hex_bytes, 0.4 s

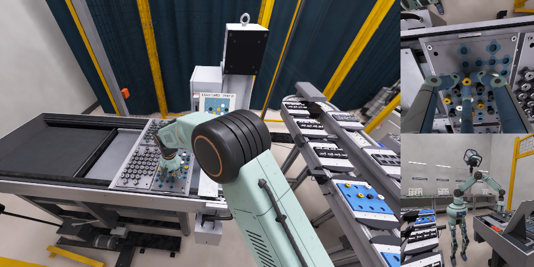R -131 624 399, 0 100 0, -75 0 66, 12, tips 0 -14 145, 11 7 145, -14 7 145. Base. Camera 626, 0 66 75, 100 0 0

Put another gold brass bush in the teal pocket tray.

801800818800800800D978066F98749378A28AF6BF8BA8CC800800800
